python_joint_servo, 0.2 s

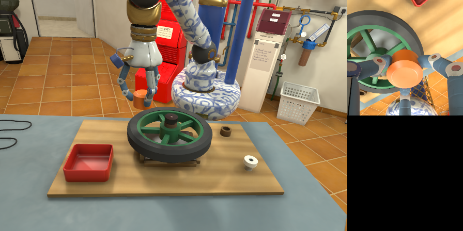R joints 44 39 51 73 -29 81 146, 570 -125 1020, 0 1 -100, -78 -63 0, 44, tips 0 -30 145, 25 15 146, -27 16 146. Torso joints 483. Camera 1090 34 1277, -86 -12 -49, -18 98 9
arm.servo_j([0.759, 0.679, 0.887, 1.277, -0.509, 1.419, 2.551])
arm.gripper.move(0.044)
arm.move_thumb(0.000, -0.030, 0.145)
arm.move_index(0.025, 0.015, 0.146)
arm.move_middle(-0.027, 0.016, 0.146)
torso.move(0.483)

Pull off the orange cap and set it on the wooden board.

arm.servo_j([0.778, 0.739, 0.843, 1.155, -0.531, 1.466, 2.535])
arm.gripper.move(0.029)
arm.move_thumb(0.000, 0.002, 0.129)
arm.move_index(-0.013, -0.007, 0.120)
arm.move_middle(0.013, -0.008, 0.118)
